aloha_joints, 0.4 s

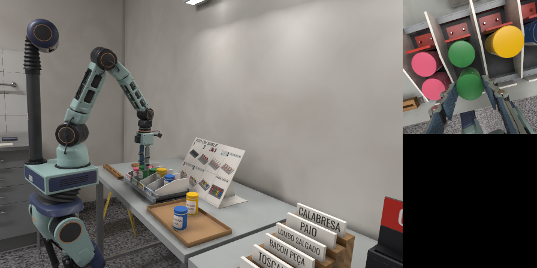R joints 49 18 44 129 -19 40 20, 380 -55 988, 0 0 -100, -20 -98 0, 52. Torso joints 406. Base. Camera -477 -1231 1382, 74 66 -14, 67 -74 5
[0.858, 0.308, 0.774, 2.255, -0.330, 0.694, 0.357, 0.37, 0.406, 0.000, 0.000, 0.000]

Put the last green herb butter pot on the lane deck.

[0.826, 0.340, 0.745, 2.259, -0.374, 0.659, 0.388, 0.36, 0.406, 0.000, 0.000, 0.000]
